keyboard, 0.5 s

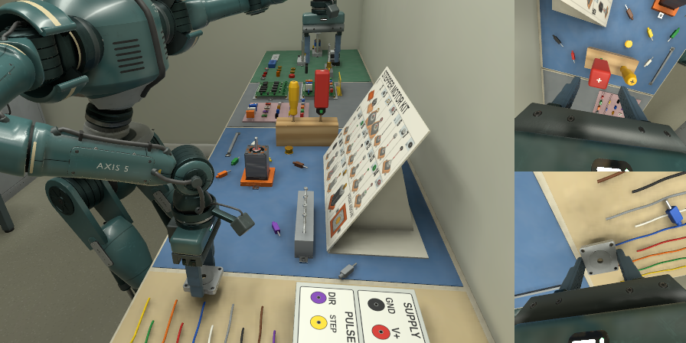R -115 474 493, -2 100 -1, -18 -1 -98, 57. L 175 253 1115, 1 100 0, -100 1 10, 70. Base. Camera 516, -2 48 88, 100 5 0

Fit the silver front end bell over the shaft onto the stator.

R> d25 r62 w105 q1 x10
